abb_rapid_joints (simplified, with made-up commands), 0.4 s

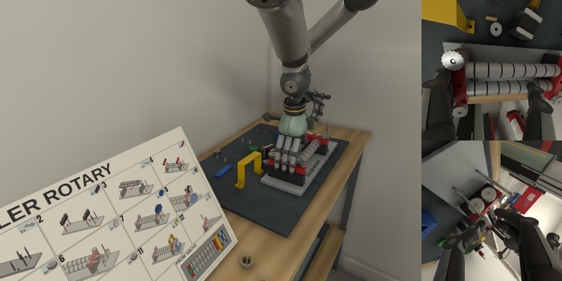R joints 78 46 -137 53 -56 78 -58, 424 -375 135, -37 75 -55, -73 14 67, 16, tips 0 -19 146, 23 14 147, 0 14 147, -23 103 129. L joints 82 -11 -120 79 -50 -2 -96, 417 -160 91, -2 -18 -98, -11 -98 18, 126, tips 0 76 145, 23 -74 147, 0 -74 147, -23 -73 147. Torso joints 935. Base. Camera 258 549 473, 49 -76 -43, -85 -52 -6
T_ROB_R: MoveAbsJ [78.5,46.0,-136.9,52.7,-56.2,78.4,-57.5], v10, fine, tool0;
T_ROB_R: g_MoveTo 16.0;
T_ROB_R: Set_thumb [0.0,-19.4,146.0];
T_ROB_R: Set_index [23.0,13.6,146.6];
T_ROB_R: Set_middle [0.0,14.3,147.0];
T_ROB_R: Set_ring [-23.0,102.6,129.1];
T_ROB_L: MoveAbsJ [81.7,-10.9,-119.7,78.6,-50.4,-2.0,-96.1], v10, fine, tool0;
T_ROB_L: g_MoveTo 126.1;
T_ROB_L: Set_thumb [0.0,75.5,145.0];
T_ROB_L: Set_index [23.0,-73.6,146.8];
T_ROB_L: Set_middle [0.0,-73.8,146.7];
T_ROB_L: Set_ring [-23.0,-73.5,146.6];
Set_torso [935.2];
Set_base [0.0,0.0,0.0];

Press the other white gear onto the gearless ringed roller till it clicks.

T_ROB_R: MoveAbsJ [81.3,46.2,-137.0,54.0,-59.4,75.3,-54.3], v40, fine, tool0;
T_ROB_R: g_MoveTo 12.0;
T_ROB_R: Set_thumb [0.0,-15.8,144.8];
T_ROB_R: Set_index [23.0,14.4,146.6];
T_ROB_R: Set_middle [0.0,13.9,146.9];
T_ROB_R: Set_ring [-23.0,102.7,128.6];
T_ROB_L: MoveAbsJ [81.6,-11.3,-119.5,78.3,-50.0,-1.9,-96.2], v20, fine, tool0;
T_ROB_L: g_MoveTo 117.2;
T_ROB_L: Set_thumb [0.0,75.7,144.9];
T_ROB_L: Set_index [23.0,-67.5,149.1];
T_ROB_L: Set_middle [0.0,-65.6,149.6];
T_ROB_L: Set_ring [-23.0,-67.7,149.5];
